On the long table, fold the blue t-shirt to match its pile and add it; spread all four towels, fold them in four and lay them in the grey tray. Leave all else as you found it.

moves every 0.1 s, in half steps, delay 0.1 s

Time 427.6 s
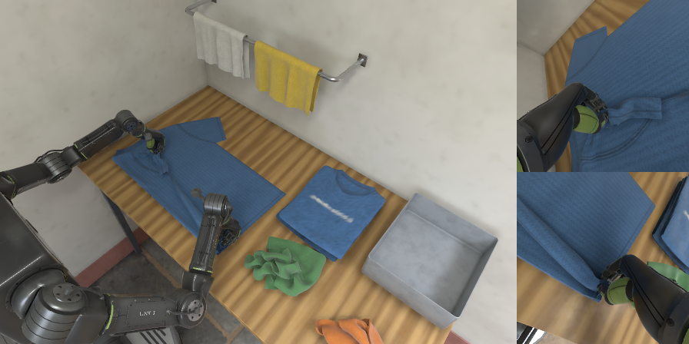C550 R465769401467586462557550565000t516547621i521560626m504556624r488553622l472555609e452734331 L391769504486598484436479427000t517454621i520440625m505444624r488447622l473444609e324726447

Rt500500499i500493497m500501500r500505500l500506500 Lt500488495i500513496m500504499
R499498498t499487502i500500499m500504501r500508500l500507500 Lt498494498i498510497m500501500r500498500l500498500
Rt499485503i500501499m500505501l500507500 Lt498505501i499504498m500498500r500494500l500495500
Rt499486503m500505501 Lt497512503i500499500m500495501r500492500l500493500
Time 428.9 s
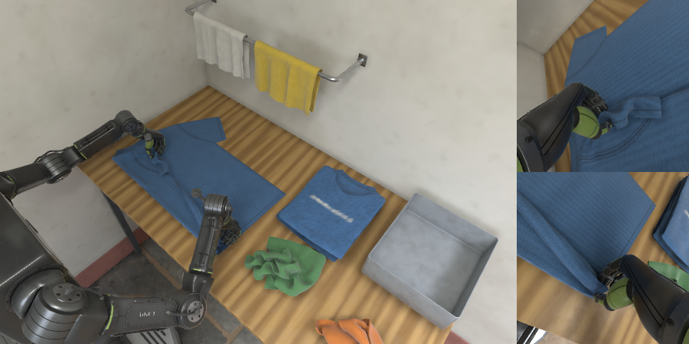C550 R465770401466586462557550565024t515527625i521566625m504567625r487567622l472570609e452734331 L391769504486598484436479427025t515473624i521434625m504433625r488433622l472430609e324726447

hold
Rt500496500i500504500m500504500r500504500l500503500 Lt500504500i500496500m500496500r500496500l500496500
Rt500497500
hold
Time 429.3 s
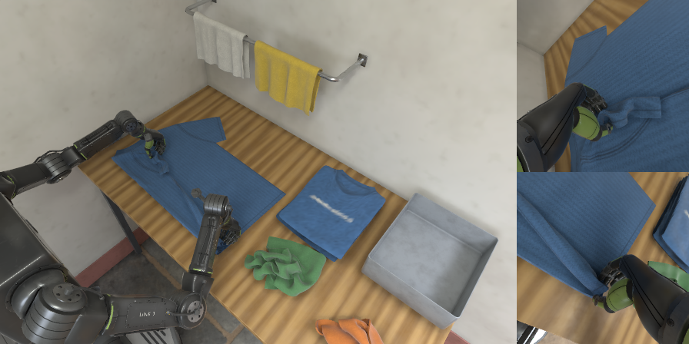C550 R465770401466586462557550565035t515522625i521572625m504572625r487572622l472574609e452734331 L391769504486598484436479427035t515478624i521428625m504428625r488428622l472425609e324726447

hold
Rt500497500i500503500m500503500r500503500l501504500 Lt500503500i500497500m500497500r500497500l500497500
hold
R499496498
hold
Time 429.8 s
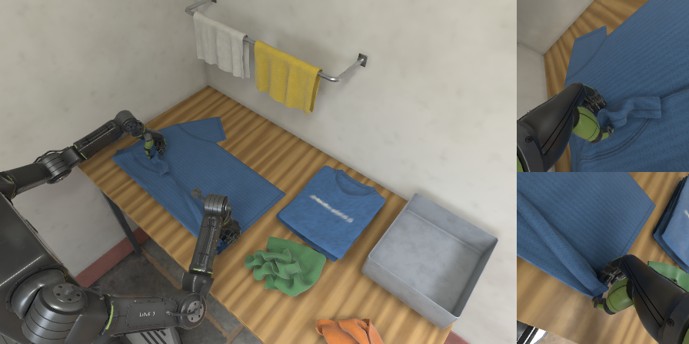C550 R465769401466586462557550565040t515519625i521575625m504575625r487575622l473578609e452734331 L391769504486598484436479427040t515481624i521425625m504425625r488425622l472422609e324726447

Rt500497500i500503500m500503500r500503500l500502500 Lt500503500i500497500m500497500r500498500l500498500
hold
Rr500502500 Li500498500r500498500l500498500
hold
